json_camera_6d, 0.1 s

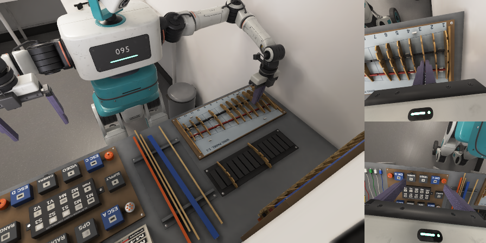R -428 17 608, -1 64 77, 88 -36 30, 128. L 358 -102 987, -1 64 77, 86 -39 33, 3. Base. Camera 1535, 1 -64 -77
{"right": {"position": [-0.428, 0.017, 0.608], "rotation": [-0.469, -0.683, 0.560, 0.883, -0.358, 0.304], "gripper": 0.128}, "left": {"position": [0.358, -0.102, 0.987], "rotation": [-0.505, -0.667, 0.547, 0.863, -0.386, 0.326], "gripper": 0.003}, "base": [0.000, 0.000, 0.000]}

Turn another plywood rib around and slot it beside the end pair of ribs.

{"right": {"position": [-0.428, 0.017, 0.608], "rotation": [-0.469, -0.683, 0.560, 0.883, -0.358, 0.304], "gripper": 0.128}, "left": {"position": [0.358, -0.098, 0.992], "rotation": [-0.505, -0.668, 0.546, 0.863, -0.386, 0.326], "gripper": 0.000}, "base": [0.000, 0.000, 0.000]}
